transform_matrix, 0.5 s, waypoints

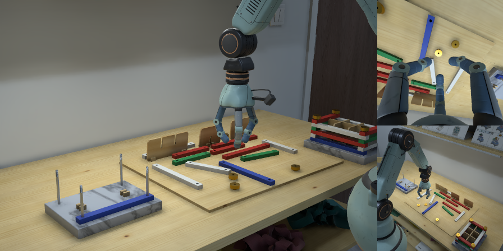R 418 69 124, -3 1 -100, 19 98 0, 41, tips 0 -28 147, 25 14 147, -25 14 147. Base. Camera -398 964 514, 72 -64 -28, -66 -75 1
matrix: -0.980 0.194 -0.033 0.418 0.194 0.981 0.006 0.069 0.034 -0.001 -0.999 0.124; gripper: 0.041; thumb: 0.000 -0.028 0.147; index: 0.025 0.014 0.147; middle: -0.025 0.014 0.147
base: 0.000 0.000 0.000

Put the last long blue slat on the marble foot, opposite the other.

matrix: -1.000 -0.010 -0.015 0.413 -0.010 1.000 -0.005 0.020 0.015 -0.005 -1.000 0.058; gripper: 0.040; middle: -0.024 0.014 0.147
